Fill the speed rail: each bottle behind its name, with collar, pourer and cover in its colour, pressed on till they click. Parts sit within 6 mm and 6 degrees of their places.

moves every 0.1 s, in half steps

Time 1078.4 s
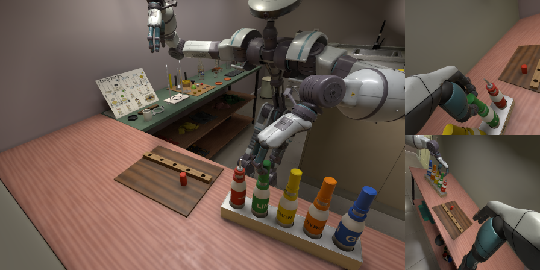C531 R443544542500600500489500401119t521486652i530630654m506630655e454565651 L543608373495600501588505547018t521460652i534422654m508422654e681572405

Lt505466486i497518494
Lt505464484i497519493m499517492
hold
hold
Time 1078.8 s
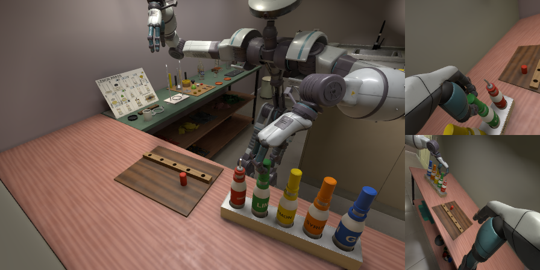C531 R443544542500600499489499401119t521486652i530630654m506630655e454565651 L543607373495600500588505547017t521460652i534422654m508423654e681572405

L501500498499500502500
L504502496
L504506497
L503508499
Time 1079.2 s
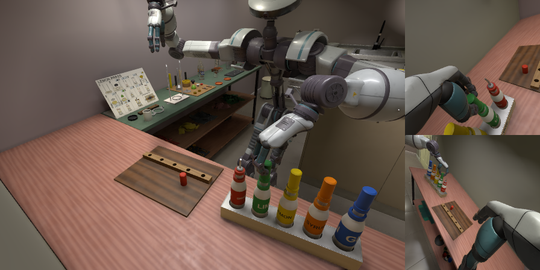C531 R443544542500600499489499401119t521486652i530630654m506630655e454565651 L544608373494600500588505547017t521460652i534422654m508423653e682571406

L500506500
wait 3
Lt502481494i498510497m500509497
Lt501500500i500501500m500501500
Lt500501500i500499500m500499500
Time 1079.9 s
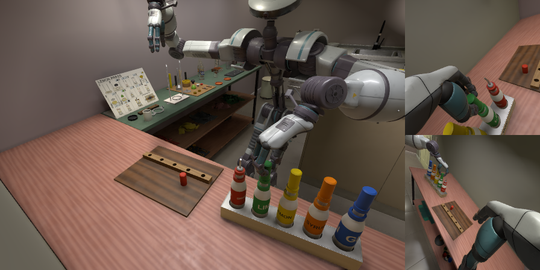C531 R443544542500600499489499401119t521486652i530630654m506630655e454565651 L544609373494600500588506547019t521461652i535422654m508422654e682571406

hold
Lt500499500i500499500m500499500
Lt500500499i500499500m500499500
Lt500504500i500495500m500495500
Lt500509500i499490500m501490500
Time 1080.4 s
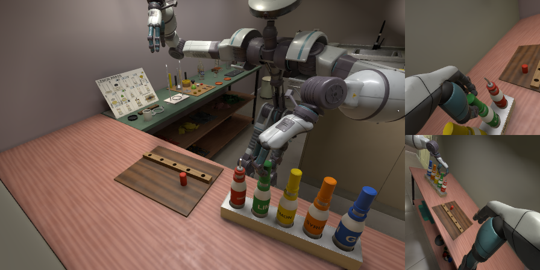C531 R443544542500600499489499401119t521486652i530630654m506630655e454565651 L544609373494600500588505547027t521465652i535417655m508418654e682572406

Lt501510501i499492500m501490501
Lt501506501i499497500m501495501
Lt500501500m501500500
Lt500499500
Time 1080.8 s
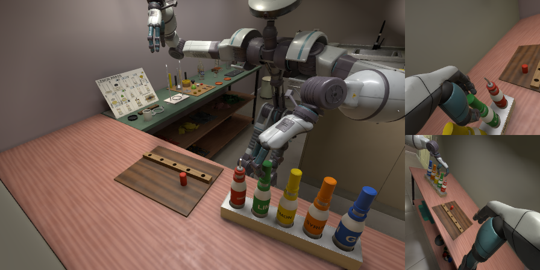C531 R443544542500600499489499401119t521486652i530630654m506630655e454565651 L544609373494600500588505547040t521472653i534412655m509411654e682572406

L500488500m500502500
L500466500
L499438502
L495414506
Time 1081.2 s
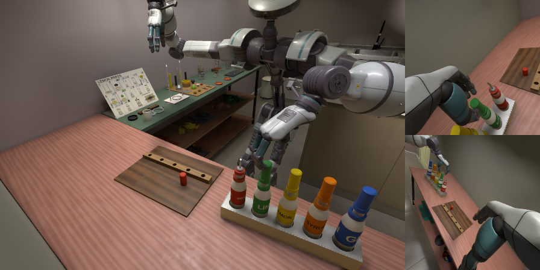C531 R443544542500600499489499401119t521486652i530630654m506630655e454565651 L544602373494600500588506547038t521471653i534412655m509413655e681571405

L486418515498502499500
L474444529498506499500
L458484544499510497500
L444518557499514497500e451514482
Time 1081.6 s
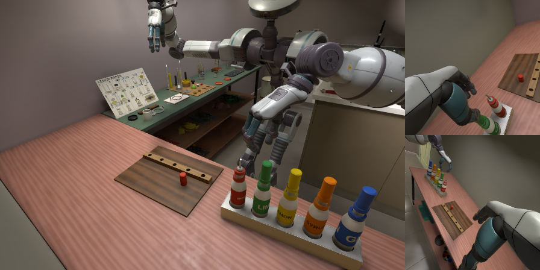C531 R443544542500600499489499401119t521486652i530630654m506630655e454565651 L537590380494600499590505543038t521471653i534412655m509413655e673571402

L435542566499518497500e448520483
L432552569499518497500e443528485
L431554570501518498500e436532485
L432556569501518498500
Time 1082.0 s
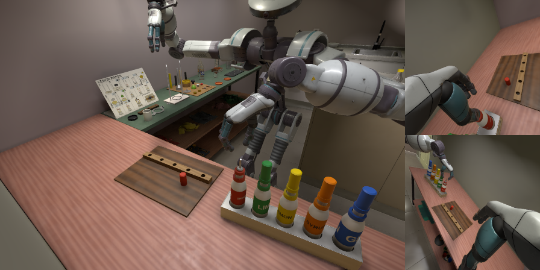C531 R443544542500600499489499401119t521486652i530630654m506630655e454565651 L522601394497600500595503530038t521471653i534412655m509413655e661577398

L430556568501518498500
L430552568498518499500
L430552568498518499500
L429554565500518500500e428532497
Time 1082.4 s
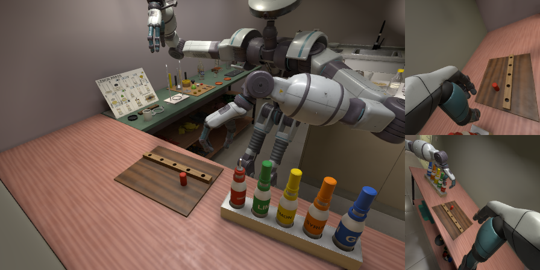C531 R443544542500600500489500401119t521486652i530630654m506630655e454565651 L507613409498600499598502517038t521471653i534412655m509413655e646585396

L427554564501518498500
L425554561499518497500
L421554554499518497500
L415554544500518500500
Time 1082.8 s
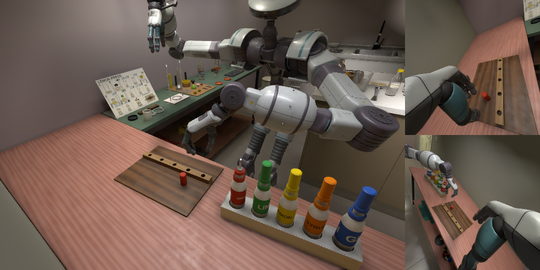C531 R443544542500600500489500401119t521486652i530630654m506630655e454565651 L491624420500600500600500504038t521471653i534412655m509413655e628592396

L414552528500516500500
L415558509500516500500e422524517
L430566496500512500500e440524517
L452580494e465532516
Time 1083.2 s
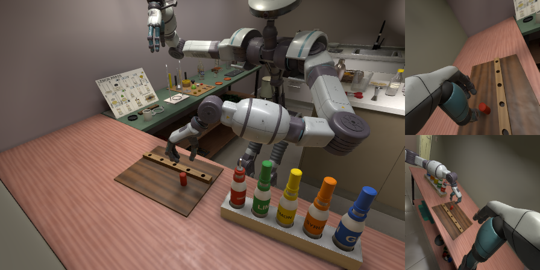C531 R443544542500600499489499401119t521486652i530630654m506630655e454565651 L474638422501600500600499494038t521471653i534412655m509413655e611598400

L476580495499502502500
L491558495
L499532497
L503514499
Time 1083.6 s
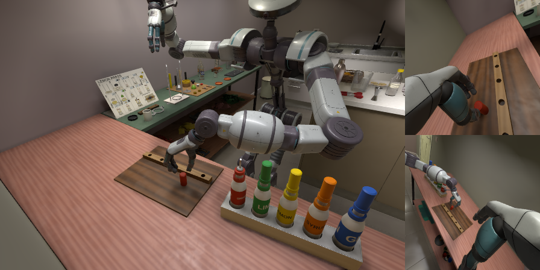C531 R443544542500600499489499401119t521486652i530630654m506630655e454565651 L472649422501600500600499493038t521471653i534412655m509413655e609604402

hold
hold
L500502500
hold
L500502500
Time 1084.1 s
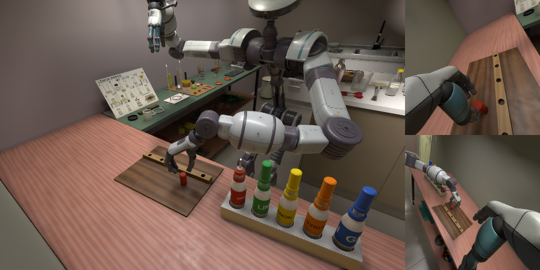C531 R443544542500600499489499401119t521486652i530630654m506630655e454565651 L472649422500600499600500493038t521471653i534412655m509413655e609604402

L500512500
L500528500
L500538500
L498538499
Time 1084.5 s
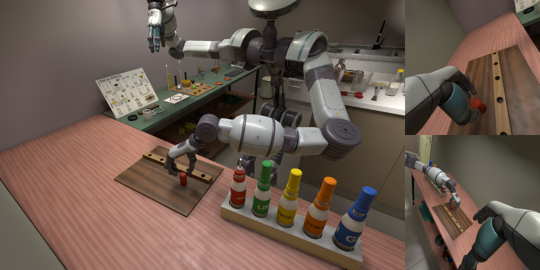C531 R443544542500600499489499401119t521486652i530630654m506630655e454565651 L472654422501600499600499493038t521471653i534412655m509413655e610607403

L500536500
L500532500
L500518500
hold
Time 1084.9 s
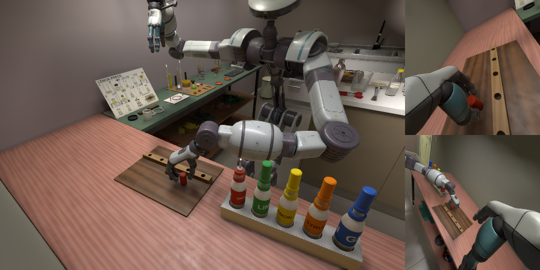C531 R443544542500600499489499401119t521486652i530630654m506630655e454565651 L472660422501600500600499493038t521471653i534412655m509413655e610609404

hold
Lt500499500i500502500m500502500
Lt500496500i500505500m500505500
Lt500492500i500508500m500509500
Lt500490500i500510500m500510500
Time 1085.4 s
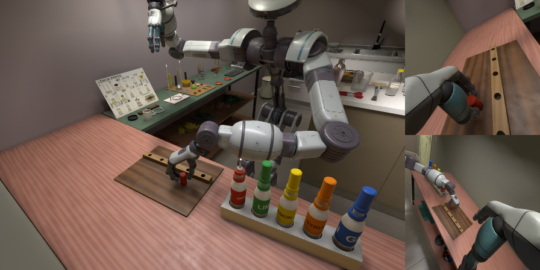C531 R443544542500600499489499401119t521486652i530630654m506630655e454565651 L472660422500600499600500493027t522466653i534418655m509419655e610609404

Lt500490500i500505500m500505500
Lt500502500i500501500m500505500
Lt500498499i499502499m500502499
Lt501493498i499505499m500504498
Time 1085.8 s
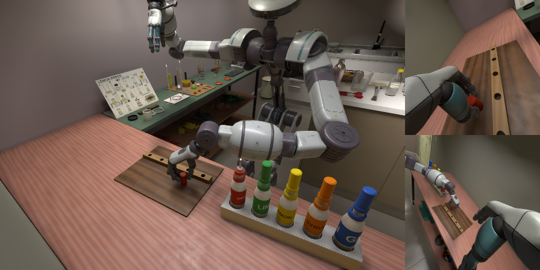C531 R443544542500600499489499401119t521486652i530630654m506630655e454565651 L472660422500600499600500493023t521466653i533421655m509423655e610609404

L500496500t501491498i499504499m500502498
L500474500t501493498i500503499
L500446500t500493498e496472489
L504416497e496458485
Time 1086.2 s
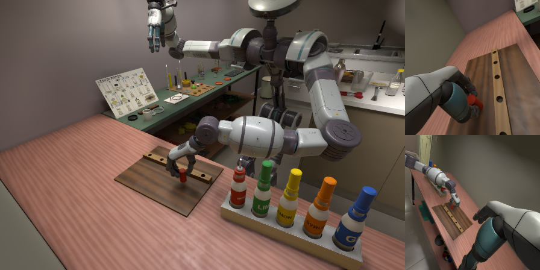C531 R443544542500600499489499401119t521486652i530630654m506630655e454565651 L472653422500600499600500493022t522464653i534421655m509423654e610607403

L506398496e497454483
L514392489501498498500i499504499e503452481
L524394483501496498500
L540406469500492500500
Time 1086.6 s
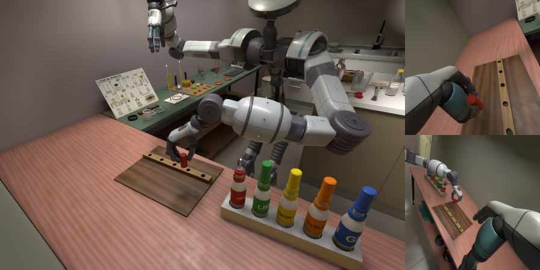C531 R443544542500600499489499401119t521486652i530630654m506630655e454565651 L476630419500600499600500495022t521464653i534421655m509422654e611597399

L557422457500490500500t501492498i499505499m500504499
L569432447501488498500t501491498
L573432445501486498500
L574434443501486498500t501489497i499507498m500505498e572458487
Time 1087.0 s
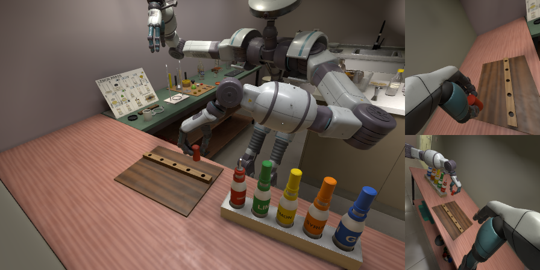C531 R443544542500600499489499401119t521486652i530630654m506630655e454565651 L491615408500600500600500505021t522464653i533421655m509423654e624590396

L574434443501486498500
L574430443500486500500
L574434443500486500500t501491498i499506498
L574434443501484498500t501490497i499507498
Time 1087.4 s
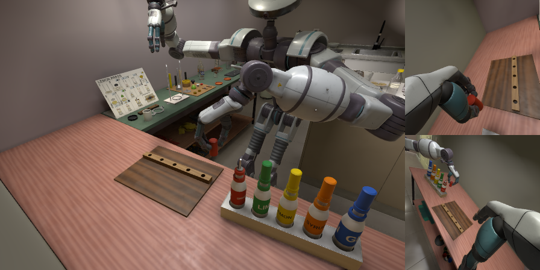C531 R443544542500600499489499401119t521486652i530630654m506630655e454565651 L507601396500600500599500515021t522463653i534421654m509423654e639582395

L574434443501484498500
L572438447500486500500t501489498e561462504
L566446448501488498500
L552472459501490498500
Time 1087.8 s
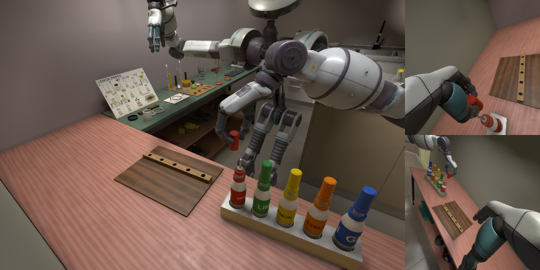C531 R443544542500600499489499401119t521486652i530630654m506630655e454565651 L522588385500600500597500525021t522464653i534422654m509423654e652574396

L537504471
L519528485498498499500
L505532494
L501524498
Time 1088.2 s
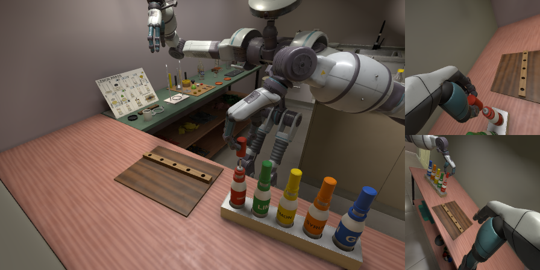C531 R443544542500600499489499401119t521486652i530630654m506630655e454565651 L525593383501600500596499527021t522463653i534422654m509423654e657575397

hold
hold
hold
L498504499503500499500
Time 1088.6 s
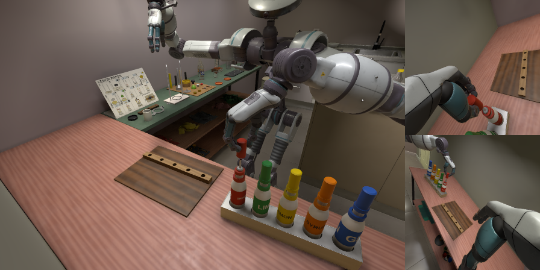C531 R443544542500600499489499401119t521486652i530630654m506630655e454565651 L526594383501600500596499527021t522464653i534422654m509423654e658575397

L498510499504500500500
L498528499504500500500
L500542500
L500550500
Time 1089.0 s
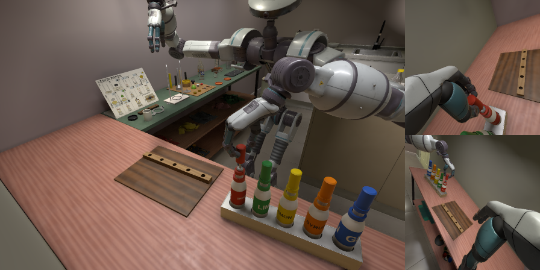C531 R443544542500600499489499401119t521486652i530630654m506630655e454565651 L525600382501600502596498527021t522463653i534422654m509423654e658577397

L500546500
L500538500
L500528500
L500516500e506496501
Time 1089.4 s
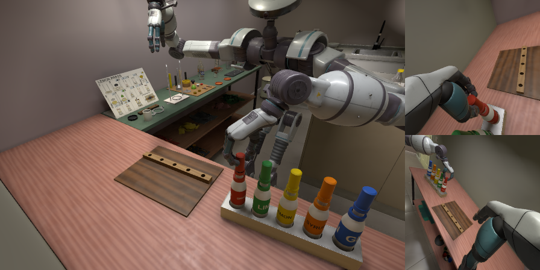C531 R443544542500600499489499401119t521486652i530630654m506630655e454565651 L525608383501600502596499527021t522463653i534422654m509423654e660579398

hold
hold
hold
L500516500t501485496i499508498m499506498
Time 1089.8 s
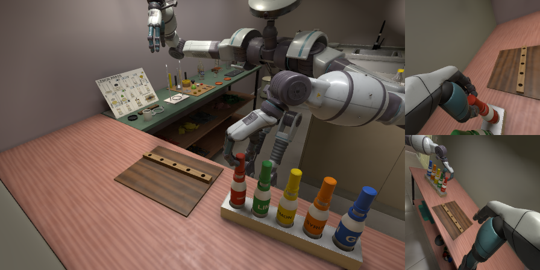C531 R443544542500600499489499401119t521486652i530630654m506630655e454565651 L525608383501600502596499527021t522463653i534422654m509423654e660578398

L500530500t503473491i498514496m499512496
L500536500t505462484i497519493m499517493
L500542500i497519493m499518492
L499544497i497520493
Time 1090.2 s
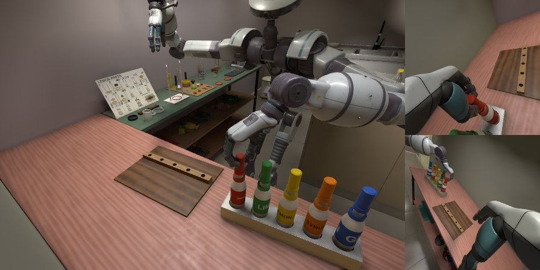C531 R443544543500600499489499401119t521486652i530630654m506630655e454565652 L525609383499600501596501527018t521462652i534423654m508424653e661579399

L499538497t505463485
L499520497502500501500
L501504498500500504500
L501494498500500504500
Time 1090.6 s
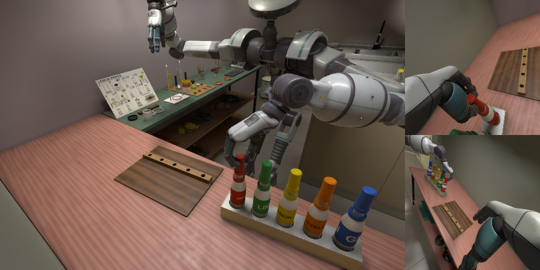C531 R443544542500600499489499401119t521486652i530630654m506630655e454565651 L525609382497600501596503527017t521461652i535423654m508424654e663579399

L500488500
L499486502
hold
Lt505465486
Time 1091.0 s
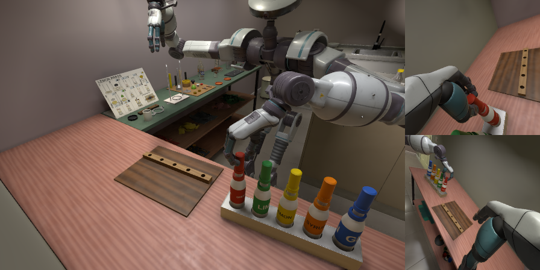C531 R443544542500600499489499401119t521486652i530630654m506630655e454565651 L525607383496600501596503527017t521461652i535422654m508424654e663579399

hold
hold
Lt504466486i496519493m500517492
hold
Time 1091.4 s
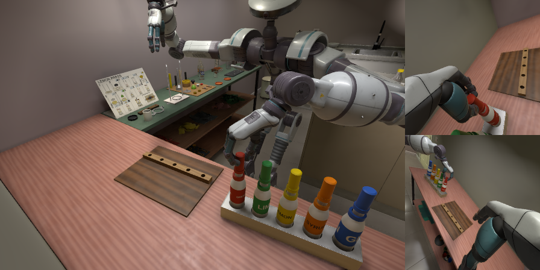C531 R443544542500600499489499401119t521486652i530630654m506630655e454565651 L525607382496600501596503527018t521461652i534422654m509424654e663578399

hold
hold
L502502501
L502506501499500502500
L500510500t503469488i497517494m499515493
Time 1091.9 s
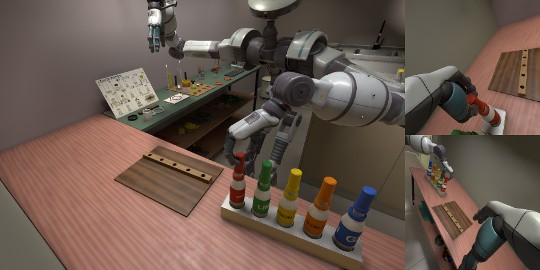C531 R443544542500600499489499401119t521486652i530630654m506630655e454565651 L525608383496600501596504527018t521461652i534422654m509424654e663579399

L500512500i497518494
L500508500t504467487m499516492
hold
hold
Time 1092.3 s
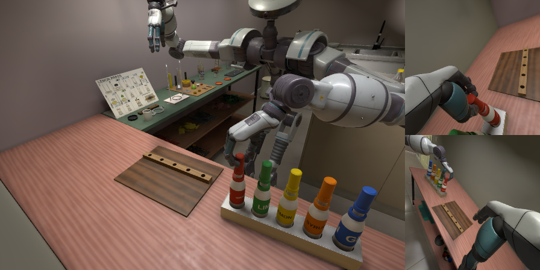C531 R443544542500600499489499401119t521486652i530630654m506630655e454565651 L525609383495600500596504527018t521461652i535422655m509424654e664579399

hold
Lt502483495i498509497m499508497
Lt499500500i500501500m500501500
Lt500501500i500499500m500499500
hold
Lt500500499i500499500m500499500
Li500499500m500499500
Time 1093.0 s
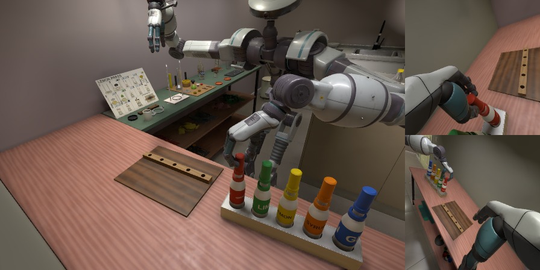C531 R443544542500600499489499401119t521486652i530630654m506630655e454565651 L525609383496600501596504527022t521464652i536420655m509422654e664579399

Lt500504500i500495500m500495500
Lt500509501i499491500m500489500
Lt500512501i498488500m500486500
Lt500508501i498493500m500491500
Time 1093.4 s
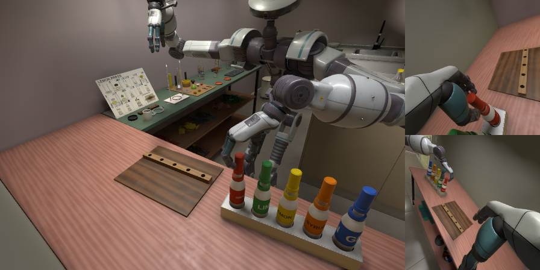C531 R443544542500600499489499401119t521486652i530630654m506630655e454565651 L525609383496600501596504527043t521473653i534410655m509410654e664579399

Lt500503500m500497500
Li500501500
L500486500
L500464500
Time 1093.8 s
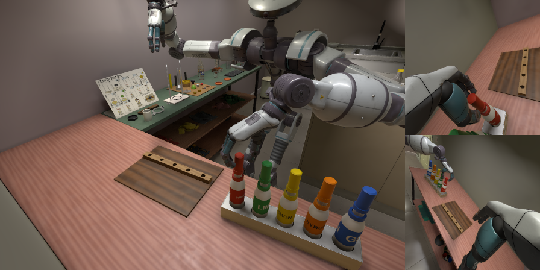C531 R443544542500600499489499401119t521486652i530630654m506630655e454565651 L525607383496600501596504527044t521475653i534410655m509409654e664579399

L502442505
L505430512
L514432534e499474497
L528446564e519472503
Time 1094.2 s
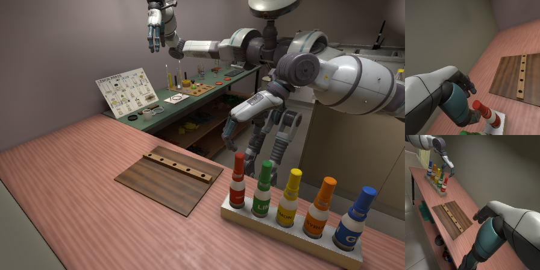C531 R443544542500600499489499401119t521486652i530630654m506630655e454565651 L527594388496600500596504527044t521475653i534410655m509409654e663575399

L540460590e534476508
L546472599e535480511
L547480602501500498500e535482511
L545486601e535482511
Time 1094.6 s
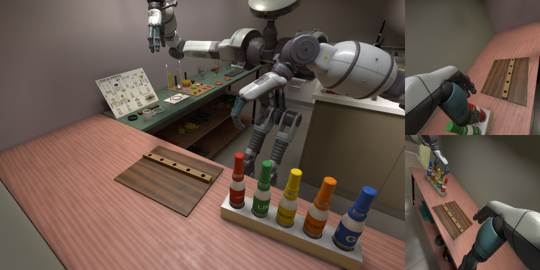C531 R443544542500600499489499401119t521486652i530630654m506630655e454565651 L535588406496600500596504527044t521475653i534410655m509409654e671571401

L538490589
L529496571
L520500546
L508500520
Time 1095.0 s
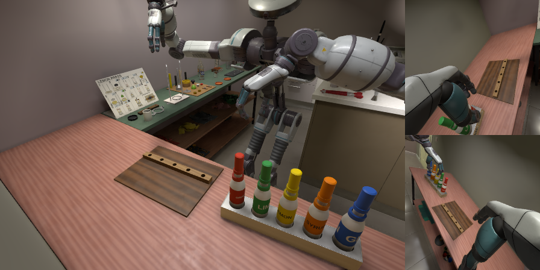C531 R443544542500600499489499401119t521486652i530630654m506630655e454565651 L542586422496600500596504527044t521475653i534410655m509409654e675568402

hold
hold
hold
hold
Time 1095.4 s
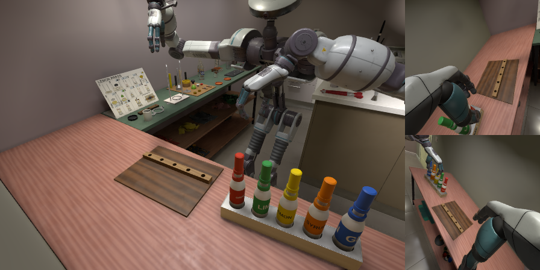C531 R443544542500600499489499401119t521486652i530630654m506630655e454565651 L541586422496600501596504527044t521475653i534410655m509409654e675568402

L502500501
hold
hold
hold
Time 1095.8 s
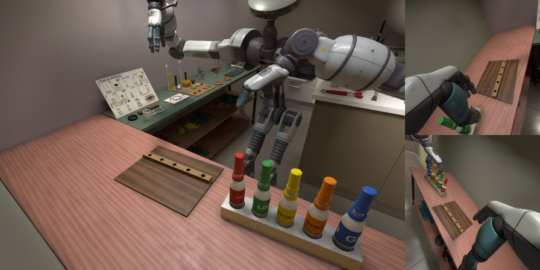C531 R443544542500600499489499401119t521486652i530630654m506630655e454565651 L542586422496600501596503527044t521475653i534410655m509409654e675568402

hold
hold
hold
hold
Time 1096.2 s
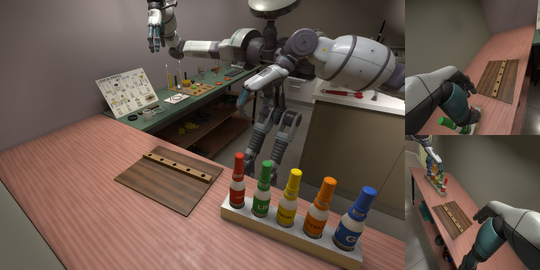C531 R443544542500600499489499401119t521486652i530630654m506630655e454565651 L542586422496600501596503527044t521475653i534410655m509409654e675568402

hold
hold
hold
hold
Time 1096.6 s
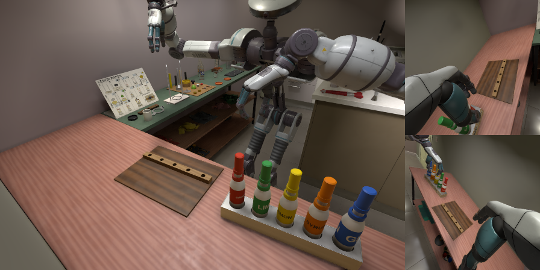C531 R443544542500600499489499401119t521486652i530630654m506630655e454565651 L542586422496600501596503527044t521475653i534410655m509409654e675568402

done
